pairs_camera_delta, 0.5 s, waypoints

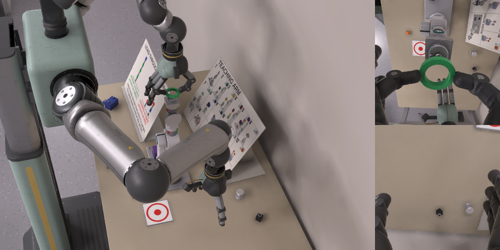R 73 242 1502, -3 70 71, -42 -65 63, 126, tips 0 -74 144, 23 72 147, 0 72 146, -23 72 147. L -46 -100 1510, -2 70 71, 97 -16 19, 38, tips 0 28 129, 23 -78 145, 0 -27 130, -23 -78 145. Base. Camera 1432, 3 -71 -71

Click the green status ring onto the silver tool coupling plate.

R: position x=+0 y=-1 z=+1 rotation rx=+0.0 ry=+0.4 rz=-0.3 grip=-1 thumb thumb_x=+0 thumb_y=+0 thumb_z=+1 index index_x=+0 index_y=+0 index_z=+0 middle middle_x=+0 middle_y=+0 middle_z=+0 ring ring_x=+0 ring_y=+0 ring_z=-1 | L: position x=+0 y=+3 z=+3 rotation rx=-0.3 ry=+0.1 rz=+0.0 grip=-14 thumb thumb_x=+0 thumb_y=-9 thumb_z=-4 index index_x=+0 index_y=+0 index_z=+0 middle middle_x=+0 middle_y=+14 middle_z=-5 ring ring_x=+0 ring_y=+0 ring_z=+0 | base forward=+1 left=+0 turn_left=+0.0
